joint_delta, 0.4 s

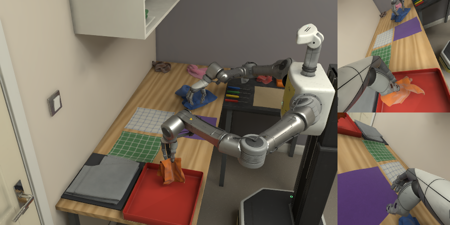R joints 33 58 -35 127 46 -76 41, 600 -248 132, 0 0 -100, 94 34 0, 43, tips 14 21 134, 25 80 135, 6 80 135, -12 81 132. L joints 64 68 -56 92 102 -70 -33, 670 350 165, -8 17 -98, -39 90 19, 0, tips 17 -39 136, 18 -54 135, 7 -52 134, -11 -51 131. Torso joints 682. Base. Camera 493 1594 1195, 13 -84 -53, -99 -15 0

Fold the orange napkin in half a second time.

Rt500500500 L497493513505531460396500t503472490i503515494m499504499r500499500
